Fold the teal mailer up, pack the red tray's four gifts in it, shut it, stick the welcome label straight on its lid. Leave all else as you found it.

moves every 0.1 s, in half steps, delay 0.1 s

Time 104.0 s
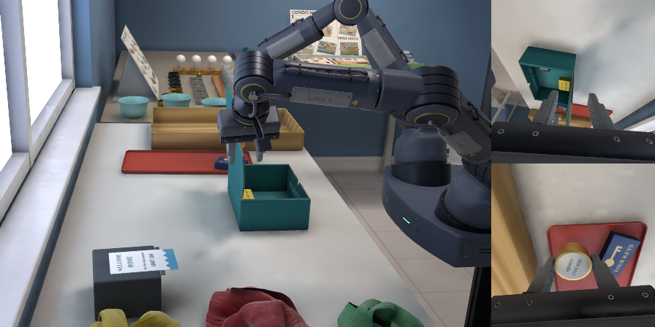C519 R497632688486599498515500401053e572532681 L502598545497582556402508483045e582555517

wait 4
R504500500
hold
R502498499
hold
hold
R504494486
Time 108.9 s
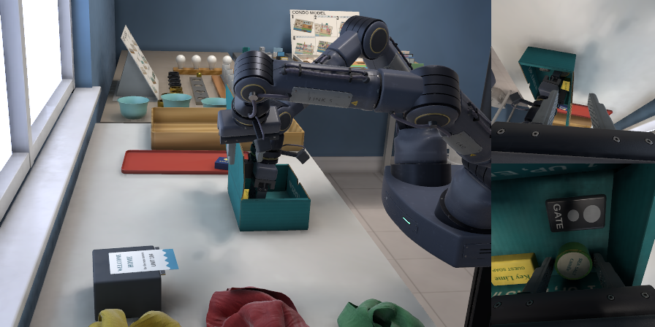C519 R509643582486599498515500401062e571544624 L502598545497582557402508483045e583555517

hold
R503480501
R503460501
R501430502
R500412504
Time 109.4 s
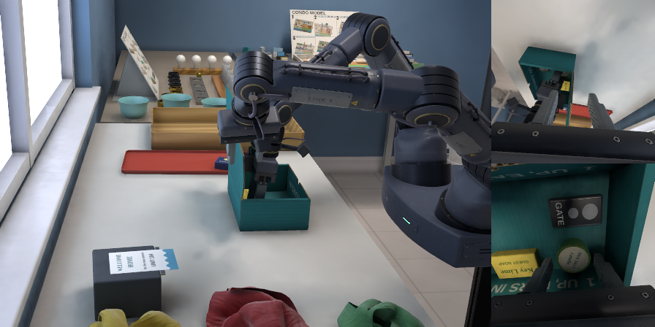C519 R509635582486599498515500401062e573541625 L502598545497582557402508483045e583555517

R499414514500502500500
R499436531500504500500
R496464558500506500500
R492486580500508500503
R491498602500512500500
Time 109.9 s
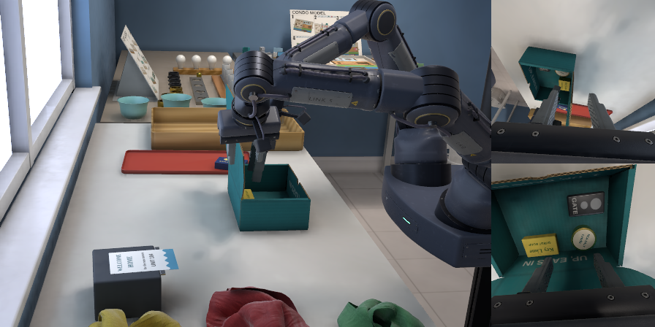C519 R507621595486599498509500400062e577534634 L502598545497582557402508483045e582555517

R491502611500514500504
R489504614500514500500
R488504617500514500500
R489504619500514500500
R489504619500514500500
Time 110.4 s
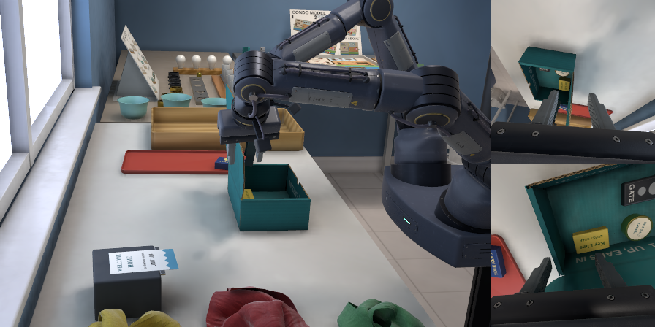C519 R504622622486599500498499400066e577528649 L502598545497582557402508483045e582555517

R487508615500514500500
R483512613501512502503
R479520613503512501500e484506532
R475528611500514500500e475514528
R473534603500514500500e466522529
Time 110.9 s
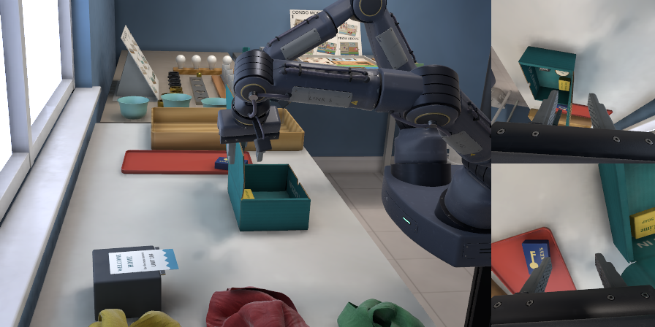C519 R499627651486599502486500401068e574528660 L502598545497582557402508483045e583555517

R472536594500512500500
R479530572500508500500
R485518547500506500500
R492508523
hold
